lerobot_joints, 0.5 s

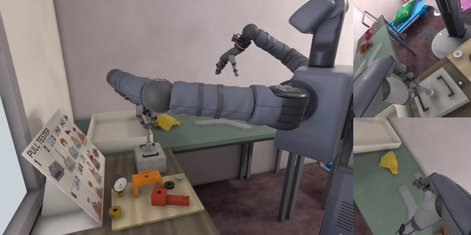R joints 111 46 -75 112 81 -97 64, 500 -169 365, 0 0 -100, 100 0 0, 96, tips 15 -12 123, 21 106 124, 4 106 125, -13 107 122, -28 104 102. L joints 98 45 -97 58 131 -103 -105, 556 318 193, 0 -1 -100, 52 85 0, 1, tips 17 -38 124, 24 -55 126, 6 -54 125, -10 -42 56, -22 -42 51. Torso joints 606. Base. Camera -125 812 505, 68 -66 -32, -70 -71 -1
{"right_j1.pos": 111.3, "right_j2.pos": 46.4, "right_j3.pos": -74.9, "right_j4.pos": 111.9, "right_j5.pos": 81.2, "right_j6.pos": -97.3, "right_j7.pos": 63.6, "right_grip.pos": 100, "right_thumb_x.pos": 14.9, "right_thumb_y.pos": -12.0, "right_thumb_z.pos": 123.1, "right_index_x.pos": 21.1, "right_index_y.pos": 105.6, "right_index_z.pos": 124.2, "right_middle_x.pos": 3.9, "right_middle_y.pos": 106.3, "right_middle_z.pos": 125.3, "right_ring_x.pos": -12.5, "right_ring_y.pos": 106.7, "right_ring_z.pos": 121.6, "right_little_x.pos": -28.1, "right_little_y.pos": 104.4, "right_little_z.pos": 102.2, "left_j1.pos": 97.7, "left_j2.pos": 45.4, "left_j3.pos": -96.7, "left_j4.pos": 57.7, "left_j5.pos": 131.1, "left_j6.pos": -102.6, "left_j7.pos": -104.7, "left_grip.pos": 1, "left_thumb_x.pos": 16.6, "left_thumb_y.pos": -38.4, "left_thumb_z.pos": 124.0, "left_index_x.pos": 23.7, "left_index_y.pos": -55.3, "left_index_z.pos": 125.8, "left_middle_x.pos": 5.5, "left_middle_y.pos": -54.3, "left_middle_z.pos": 124.9, "left_ring_x.pos": -10.5, "left_ring_y.pos": -42.2, "left_ring_z.pos": 56.2, "left_little_x.pos": -22.0, "left_little_y.pos": -41.9, "left_little_z.pos": 51.3, "t1.pos": 605.6, "forward.pos": 0.0, "left.pos": 0.0, "turn_left.pos": 0.0}

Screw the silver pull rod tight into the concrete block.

{"right_j1.pos": 111.0, "right_j2.pos": 46.7, "right_j3.pos": -75.0, "right_j4.pos": 112.4, "right_j5.pos": 81.1, "right_j6.pos": -97.1, "right_j7.pos": 63.7, "right_grip.pos": 100, "right_thumb_x.pos": 14.9, "right_thumb_y.pos": -12.0, "right_thumb_z.pos": 123.1, "right_index_x.pos": 21.1, "right_index_y.pos": 105.6, "right_index_z.pos": 124.3, "right_middle_x.pos": 3.9, "right_middle_y.pos": 106.3, "right_middle_z.pos": 125.3, "right_ring_x.pos": -12.6, "right_ring_y.pos": 106.7, "right_ring_z.pos": 121.6, "right_little_x.pos": -28.2, "right_little_y.pos": 104.3, "right_little_z.pos": 102.2, "left_j1.pos": 96.7, "left_j2.pos": 37.7, "left_j3.pos": -96.5, "left_j4.pos": 49.9, "left_j5.pos": 125.1, "left_j6.pos": -115.4, "left_j7.pos": -125.1, "left_grip.pos": 0, "left_thumb_x.pos": 12.6, "left_thumb_y.pos": -52.4, "left_thumb_z.pos": 119.0, "left_index_x.pos": 21.6, "left_index_y.pos": -46.7, "left_index_z.pos": 122.5, "left_middle_x.pos": 5.6, "left_middle_y.pos": -48.5, "left_middle_z.pos": 122.0, "left_ring_x.pos": -10.7, "left_ring_y.pos": -42.5, "left_ring_z.pos": 56.0, "left_little_x.pos": -21.6, "left_little_y.pos": -41.8, "left_little_z.pos": 51.2, "t1.pos": 608.6, "forward.pos": 0.0, "left.pos": 0.0, "turn_left.pos": 0.0}
